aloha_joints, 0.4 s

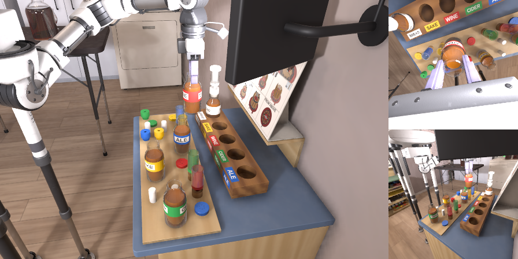R joints -69 111 76 101 66 98 139, 695 116 285, 0 0 -100, 8 -100 0, 37. Torso joints 623. Base. Camera 674 -652 606, 3 83 -56, 100 -3 1
[-1.209, 1.938, 1.329, 1.764, 1.158, 1.718, 2.427, 0.34, 0.623, 0.000, 0.000, 0.000]

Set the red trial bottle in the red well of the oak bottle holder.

[-0.989, 1.883, 1.474, 1.486, 1.271, 1.681, 2.471, 0.28, 0.623, 0.000, 0.000, 0.000]
